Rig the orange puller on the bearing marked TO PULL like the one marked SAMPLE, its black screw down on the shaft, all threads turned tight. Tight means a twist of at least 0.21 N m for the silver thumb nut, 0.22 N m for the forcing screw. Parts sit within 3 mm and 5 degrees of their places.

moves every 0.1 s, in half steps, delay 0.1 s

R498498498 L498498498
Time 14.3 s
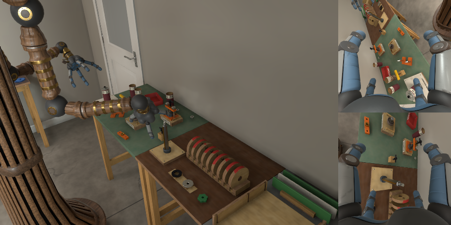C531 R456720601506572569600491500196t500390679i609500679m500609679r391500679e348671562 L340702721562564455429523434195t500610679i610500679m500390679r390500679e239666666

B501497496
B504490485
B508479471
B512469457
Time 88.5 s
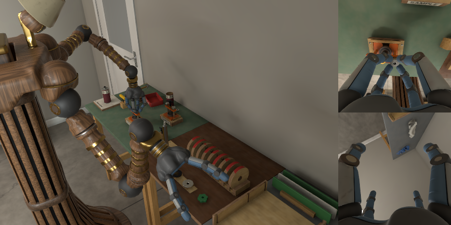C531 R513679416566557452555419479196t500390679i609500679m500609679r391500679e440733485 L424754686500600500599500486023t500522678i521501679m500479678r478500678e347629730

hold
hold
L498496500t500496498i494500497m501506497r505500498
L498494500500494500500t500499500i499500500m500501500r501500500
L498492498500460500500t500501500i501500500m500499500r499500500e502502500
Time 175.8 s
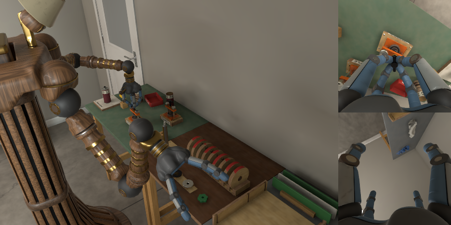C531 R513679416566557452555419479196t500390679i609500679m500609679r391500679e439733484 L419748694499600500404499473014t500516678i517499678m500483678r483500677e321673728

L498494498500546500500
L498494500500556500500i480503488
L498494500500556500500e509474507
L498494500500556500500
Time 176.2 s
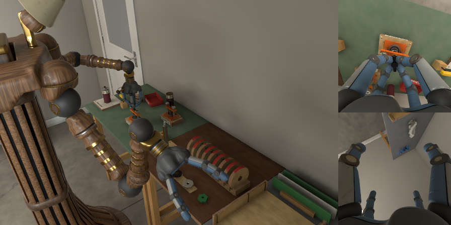C531 R513679416566557452555419479196t500390679i609500679m500609679r391500679e439733484 L419748694499600500400499501014t500516678i517499678m499483678r483501678e321671729

L500494500500556498500t500485491i481504488
L500494500500554498500e507476505
L500494498500554500500
L498494498500548500500
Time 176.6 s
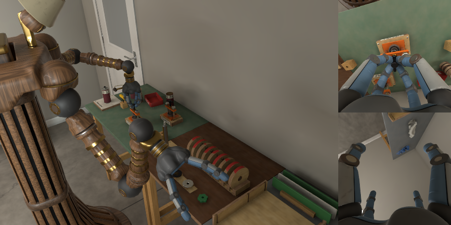C531 R513679416566557452555419479196t500390679i609500679m500609679r391500679e439733484 L419748694500600500410500543014t500516678i517499678m499483678r483501678e322665730

L498494498500540500500
L498494500500536500500i481505488
L500494500500534500500
L500494498500534500500
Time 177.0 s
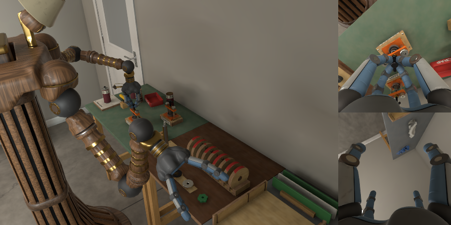C531 R513679416566557452555419479196t500390679i609500679m500609679r391500679e439733484 L419748694499600500429499570014t500516678i517499678m499483678r483501678e323662731

L498494498500536498500e504480503
L498494498500536498500i481507488r518497489
L498494498500536500500
L500494498500538500500
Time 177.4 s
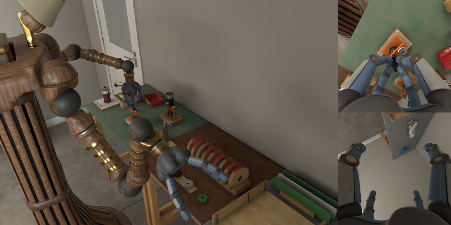C531 R513679416566557452555419479196t500390679i609500679m500609679r391500679e439733484 L419748694500600500450500587014t500516678i516498678m498483678r482502678e323659731

L500494500500538500500i482509489m502518489r519495489
L498494498500536500500
L498494498500536500500i482511489m504518489r519493489
L498494498500538500500t499484491i482513489r519492489
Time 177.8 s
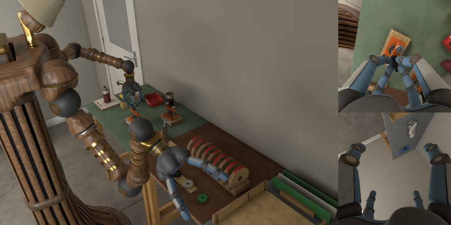C531 R513679416566557452555419479196t500390679i609500679m500609679r391500679e439733484 L419748694500600500476500597014t500517678i516497677m496483678r482503678e324657732

L498494498500536500500
L498494498500528500500t499484491i482515489m506518490r520490489
L498494498500518500500t499484490m506518489r519489489
L500494498500514500500e508490501
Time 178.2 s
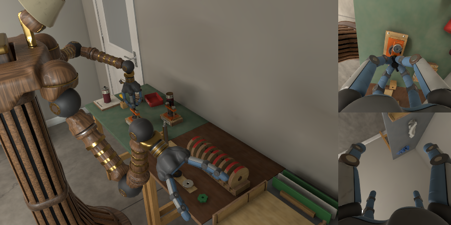C531 R513679416566557452555419479196t500390679i609500679m500609679r391500679e439733484 L419748694499600500501500600013t500517679i516495678m495483678r482505678e325655732

L500494498500516500500t499484490i482516488m508518489r519486488
L498494498500516498500t499484490r519485488
L498494498500514498500t499484490r519483488
L498494498500516500500t498484490m509518489
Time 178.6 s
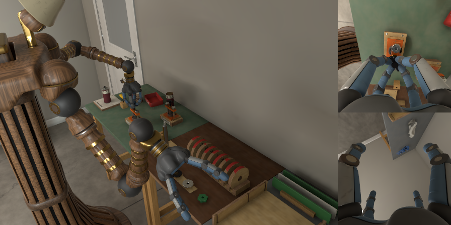C531 R513679416566557452555419479196t500390679i609500679m500609679r391500679e439733485 L419748694500600500509500600013t500516678i516494678m495483678r482506678e325654732

L498498498500500500500t498485491m510518489
Lt498485491
Lt498485491m511518489
Lt498485491
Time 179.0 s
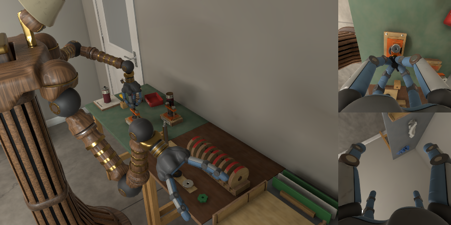C531 R513679416566557452555419479196t500390679i609500679m500609679r391500679e439733484 L419748694500600500509500600013t500516678i516493677m496483678r483506678e324654732

Lt498485491
Lt498486492i482512489m505517490r518489489
L500492498t499494497i492507496m504508496r508496496
L500484498t500501500i501500500m501500500r499500500
L498468498m500499500
L498452498t500501499i501501499m500498499r498498500
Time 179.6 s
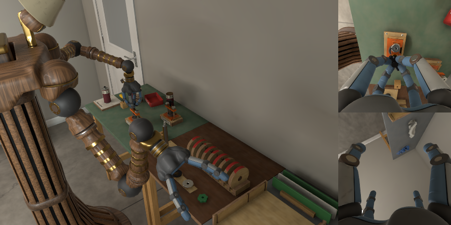C531 R513679416566557452555419479196t500390679i609500679m500609679r391500679e439733484 L419747694500600500510500600016t500518679i518492678m496482678r482507677e325654732

L496440499500530500500t500502499i501501499m500498499r497499500
Re500500500 L494430497500568500500t500508501i507503501m502493501r492498501e501442504
Re500500500 L487424492500588500500t500513501i513505501m503487501r487496501e496436502
L480426484500594502500t500516501i518505501m503483501r483496501e492444499
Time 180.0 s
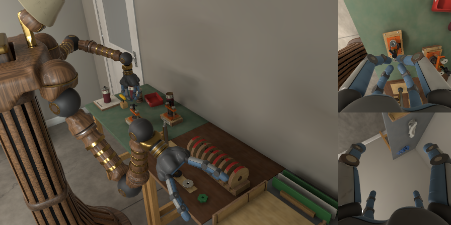C531 R513679416566557452555419479196t500390679i609500679m500609679r391500679e439733484 L418732693501600501543499590026t500523678i521495678m497477678r477504678e323644733

Re502500504 L473432479500594502500t500514500i516504501m502485501r485497501e486452498
L464444474498588500500e475464497
L464462474498572500500r496499500e479472497
L471486480500550502500
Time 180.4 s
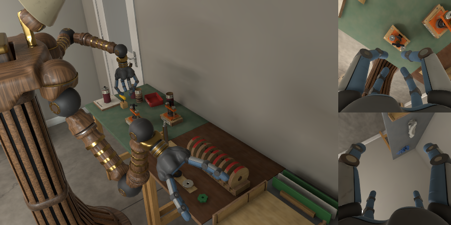C531 R513679416566557452555419479196t500390679i609500679m500609679r391500679e439732485 L412719689501600500590499543058t500539679i538500679m500461679r461501679e319633732

L482498488500530500500
L493500495498512500500
hold
hold
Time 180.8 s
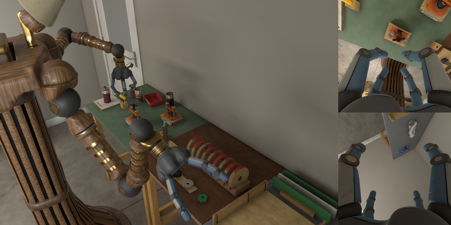C531 R513679416566557452555419479196t500390679i609500679m500609679r391500679e439733485 L409718686500600500597500524059t500539679i539500679m500460679r461500679e316631732

hold
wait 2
L496502501
hold
L498500498
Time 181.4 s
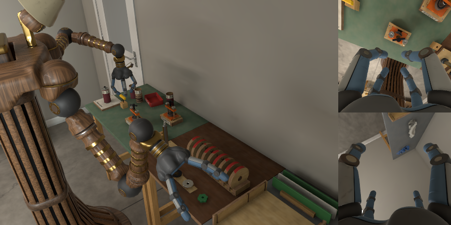C531 R513679416566557452555419479196t500390679i609500679m500609679r391500679e439733485 L409718686500600500597500524059t500539679i539500679m500460679r461500679e316632732

L498500498
hold
hold
hold
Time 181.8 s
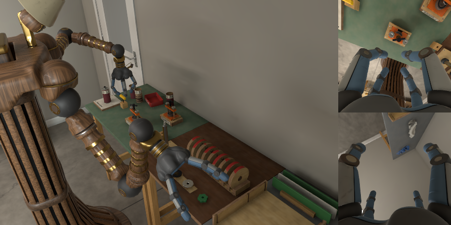C531 R513679416566557452555419479196t500390679i609500679m500609679r391500679e439733485 L409718686500600500597500524059t500539679i539500679m500460679r461500679e316632732

hold
hold
hold
hold
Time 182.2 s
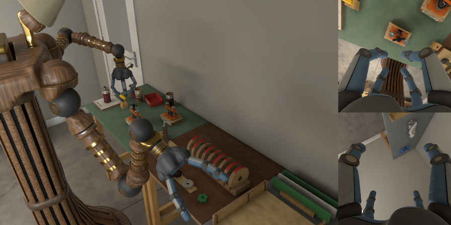C531 R513679416566557452555419479196t500390679i609500679m500609679r391500679e439733485 L409718686500600500597500524059t500539679i539500679m500460679r461500679e316632732

done
